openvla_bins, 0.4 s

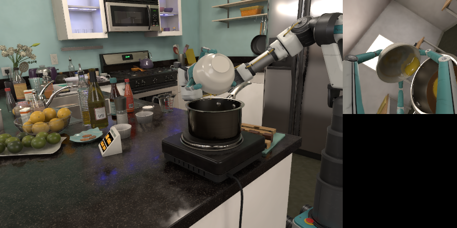R 128 -118 716, 21 13 -97, 9 99 15, 107, tips 0 -59 198, 50 31 199, -52 34 199. Base. Camera 371, -5 -96 -28

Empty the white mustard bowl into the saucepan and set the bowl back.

129 133 125 173 123 136 134 128 128 128 128 128 128 128 128 128 128 128 128
